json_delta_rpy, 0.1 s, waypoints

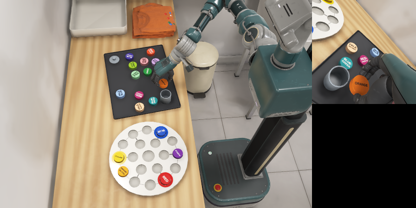R 414 -248 90, 0 0 -100, 98 20 0, 38, tips 15 20 124, 24 73 125, 6 73 125, -10 40 62, -21 40 56. Base. Camera 532 599 1232, -5 -54 -84, -99 11 -1

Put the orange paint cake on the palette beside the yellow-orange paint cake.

{"arm": {"position": {"x": 11.6, "y": 29.1, "z": 16.9}, "rotation": {"roll": 0.2, "pitch": 0.0, "yaw": -1.6}, "grip": 0.25, "thumb": {"thumb_x": 0.8, "thumb_y": 11.3, "thumb_z": -2.1}, "index": {"index_x": -0.3, "index_y": -6.3, "index_z": -1.3}, "middle": {"middle_x": 0.3, "middle_y": -5.3, "middle_z": -2.0}, "ring": {"ring_x": -0.1, "ring_y": 0.0, "ring_z": -1.8}, "little": {"little_x": 0.3, "little_y": 0.4, "little_z": -1.3}}, "base": {"forward": -0.5, "left": -0.1, "turn_left": 0.0}}
